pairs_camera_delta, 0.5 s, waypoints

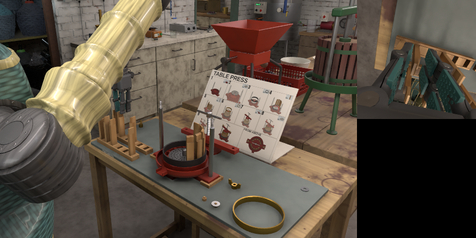R -234 -48 1393, 1 92 39, 71 27 -65, 23. Base. Camera 652, 0 -92 -39

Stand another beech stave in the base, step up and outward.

position x=-1 y=+11 z=+4 rotation rx=+0.0 ry=+0.0 rz=+0.1 grip=-23 | base forward=+0 left=+0 turn_left=+0.0
